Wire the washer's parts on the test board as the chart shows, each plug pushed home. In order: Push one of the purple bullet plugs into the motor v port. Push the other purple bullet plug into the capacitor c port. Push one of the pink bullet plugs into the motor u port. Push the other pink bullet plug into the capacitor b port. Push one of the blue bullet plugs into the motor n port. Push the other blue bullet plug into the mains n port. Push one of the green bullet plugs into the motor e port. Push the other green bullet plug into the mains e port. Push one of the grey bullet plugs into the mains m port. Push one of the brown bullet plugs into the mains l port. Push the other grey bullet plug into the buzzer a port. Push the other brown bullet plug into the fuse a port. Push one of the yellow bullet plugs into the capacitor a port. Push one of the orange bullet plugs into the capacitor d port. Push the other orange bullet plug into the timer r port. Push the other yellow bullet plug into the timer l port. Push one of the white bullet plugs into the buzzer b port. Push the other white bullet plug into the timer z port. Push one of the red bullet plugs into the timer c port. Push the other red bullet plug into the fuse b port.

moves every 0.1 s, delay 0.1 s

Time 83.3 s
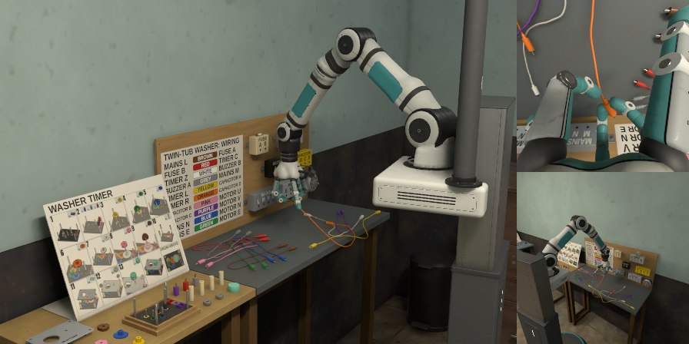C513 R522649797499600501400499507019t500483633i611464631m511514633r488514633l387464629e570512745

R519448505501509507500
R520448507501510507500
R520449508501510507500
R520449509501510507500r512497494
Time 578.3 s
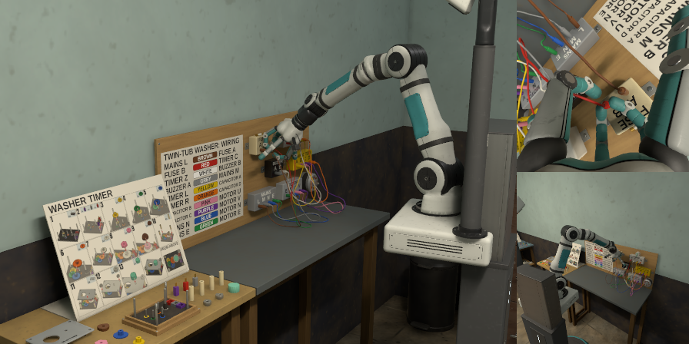C513 R505613827436570531448431549016t500483633i613464629m511512632r490511631l387463629e605526739

R496498506r519507496
R496498505501500501500m479511496r519508496
R495498505m479512496r519509496
R495499505
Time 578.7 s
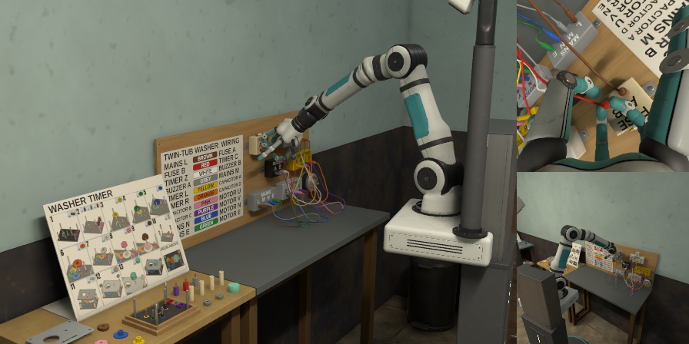C513 R504614828435569532448429548016t500483633i613464629m511512632r490510631l387463629e605526739

Rm478513497r519510497
Rr520511497
Rm478514497r520512498
Rm477514497
Rm477515497r520513498
R496499503t500497500m479518498r518517499
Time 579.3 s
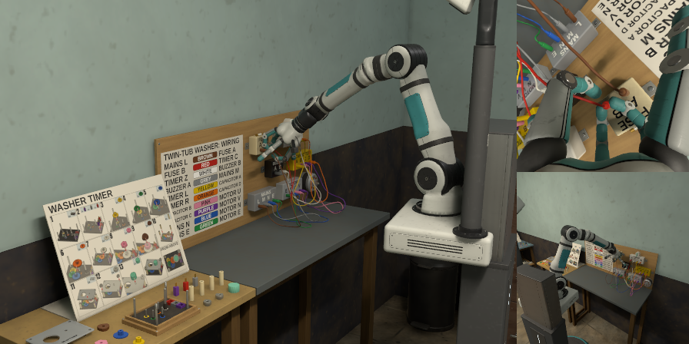C513 R504614828435569532448429548017t500483633i613464629m512512631r490511631l387463629e605526739

R498499501t500493500m482522498r515521499
R499499500t500490500m485526498r512525499
R498499501t500491500m488525497r511525498
R499497502m489522497r511522498
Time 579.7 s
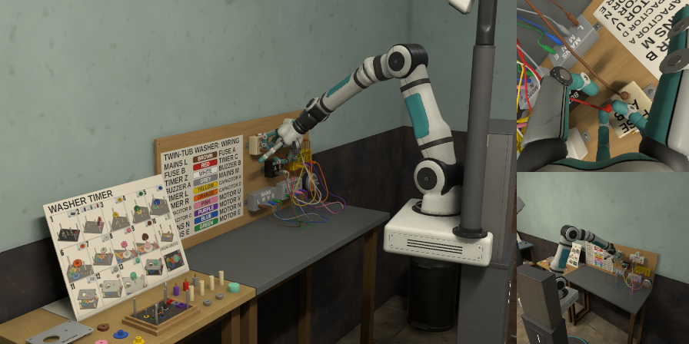C513 R505615827435569532448429548034t500474633i613464629m511523633r488521632l387463629e605526739

R500496502m488520497r511519499
R500495502m489517498r512517499
R500495502m489514498r511515499
R500494502m490512498r511512499
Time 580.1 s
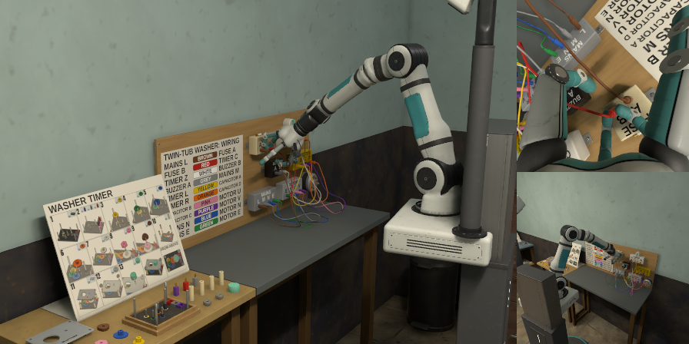C513 R506617826435569532448429548048t500471633i613464629m511531631r487531631l387463629e605526738

R500493502m490509499r510510500
R501493501m491508499r510508500
R503492499m491506499r509506500
R507490497502500500500m492504499r509505500
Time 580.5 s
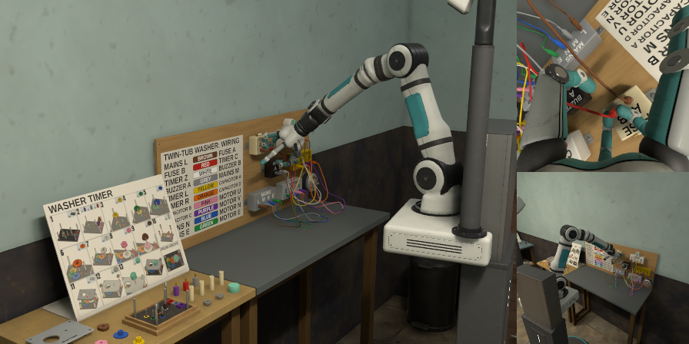C513 R507617825435569532448429548051t500471633i613464629m512534633r487533634l387463629e606525737

R513489494505500498500m492502499r509503499
R518488490507500496500m493499497r509500497
R522493486508500494500m502492499r498492499
R524494484506500493500m510489500r490490499
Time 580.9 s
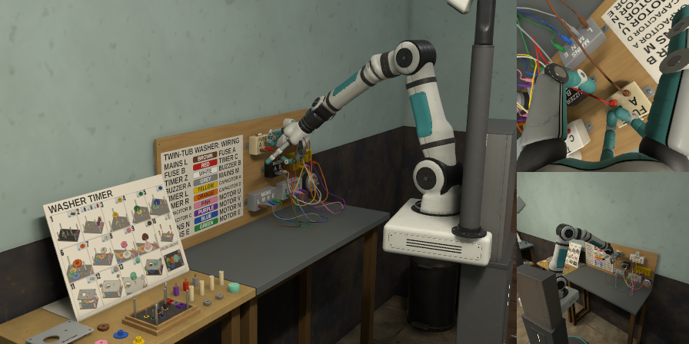C513 R512613823438569537445428543051t500471633i613464629m507536633r493535633l387463629e610523733

R529494480500500493500t500501499m509489500r491490499
R534493477495500492500t500502500m505493500r495493500
R538492475493500490500r499496500
R539492472492500488500t500499500i499500501m500498500
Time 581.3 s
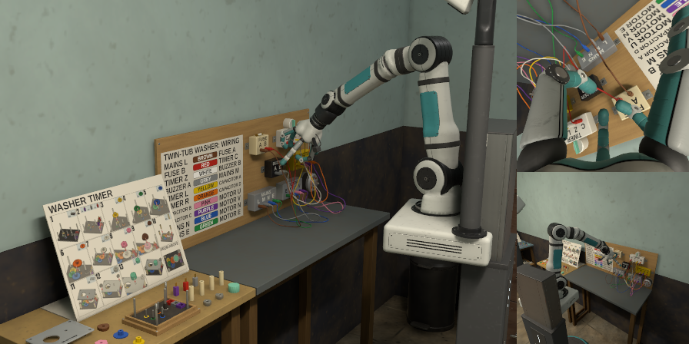C513 R527610812448578536436437544040t500472633i613464629m516523633r484523633l387463629e621519720

R540493470492500488500t500501500i500499500
R539494471492501488500t500501500
R537496472492501489500t500501500
R533498476492500490500i500501500
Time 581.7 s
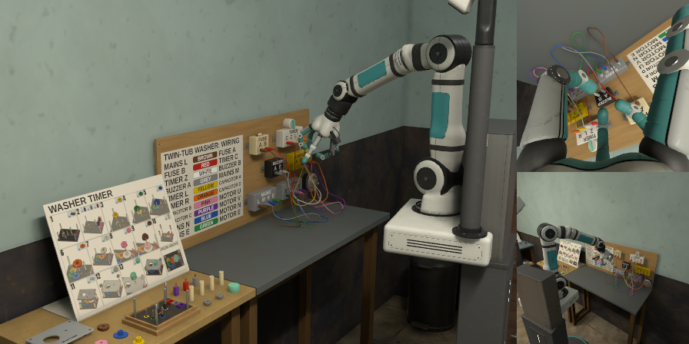C513 R542608801460587528428451550039t500473633i613463629m516522633r484522633l387463629e629519712

R527499481494500492500
R518500487496500495500
hold
hold
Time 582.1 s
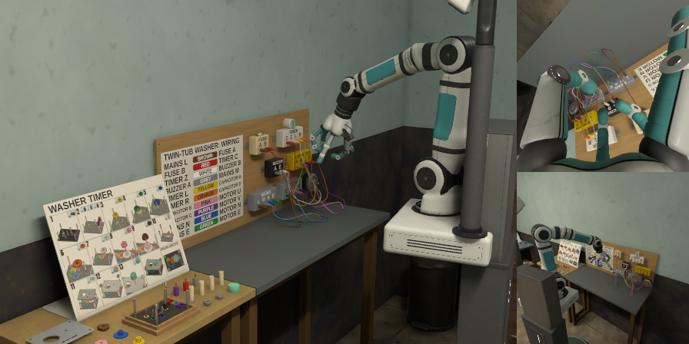C513 R553608793468592522424461553039t500473633i613464629m516522633r484522633l387463629e634519705

R500500500499500499500
hold
hold
hold
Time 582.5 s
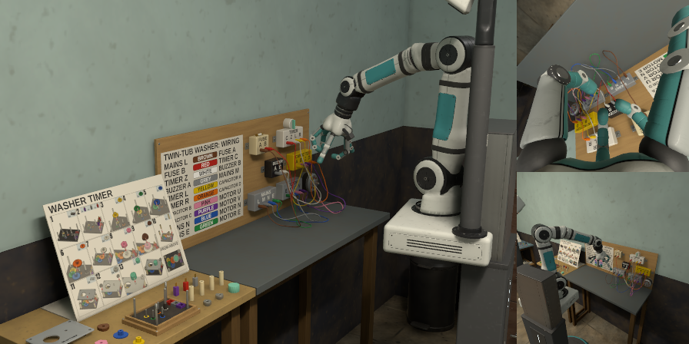C513 R552608793469593521424463553039t500473633i613464629m516522633r484522633l387463629e634519705

hold
hold
hold
hold
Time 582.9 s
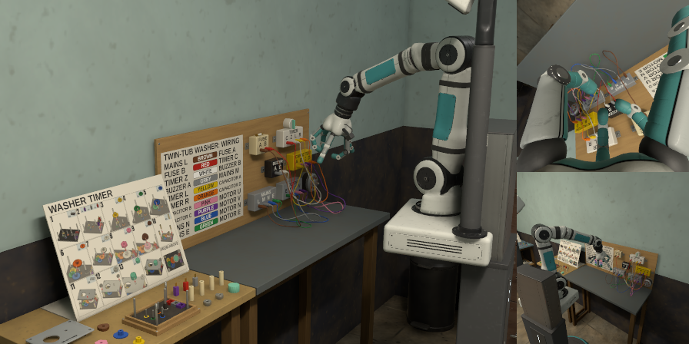C513 R552608793469593521424463553039t500473633i613464629m516522633r484522633l387463629e634519705

hold
hold
hold
hold
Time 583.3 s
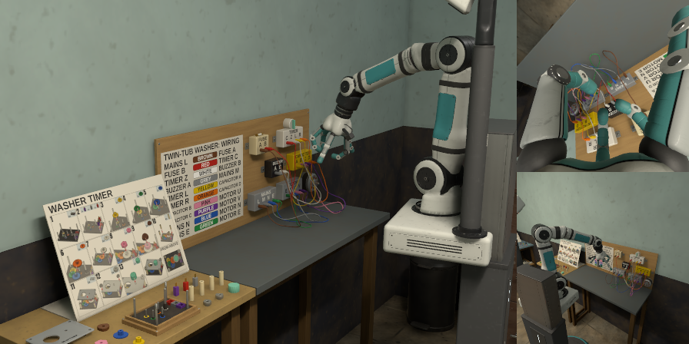C513 R552608793469593521424463553039t500473633i613464629m516522633r484522633l387463629e634519705

done
